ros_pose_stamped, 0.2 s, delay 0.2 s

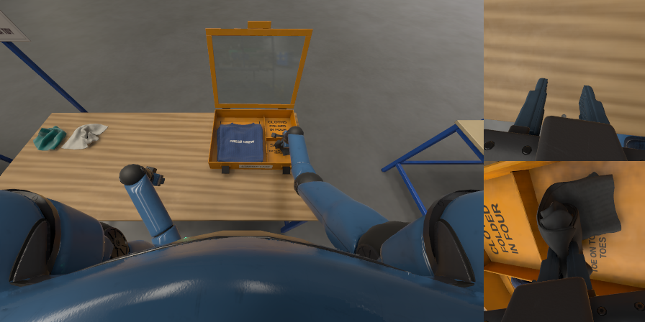R 701 -261 74, 41 0 -91, -91 0 -41, 12. L 400 403 192, 32 15 -93, -15 -97 -21, 42. Base. Head 0 60. Camera 97 0 898, 50 0 -87, 0 -100 0
right_pose: {position: {x: 0.7012, y: -0.2606, z: 0.0735}, orientation: {x: -0.691, y: 0.692, z: -0.147, w: 0.149}}
right_gripper: {position: 0.0121}
left_pose: {position: {x: 0.4004, y: 0.4032, z: 0.1919}, orientation: {x: -0.979, y: 0.092, z: -0.157, w: 0.094}}
left_gripper: {position: 0.0421}
base: {forward: 0.0000, left: 0.0000, turn_left: 0.000}
head: {pan: 0.001, tilt: 1.048}

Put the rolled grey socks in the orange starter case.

right_pose: {position: {x: 0.7061, y: -0.2604, z: 0.0631}, orientation: {x: -0.679, y: 0.678, z: -0.199, w: 0.201}}
right_gripper: {position: 0.0067}
left_pose: {position: {x: 0.4002, y: 0.4033, z: 0.1919}, orientation: {x: -0.979, y: 0.092, z: -0.157, w: 0.094}}
head: {pan: 0.003, tilt: 1.046}
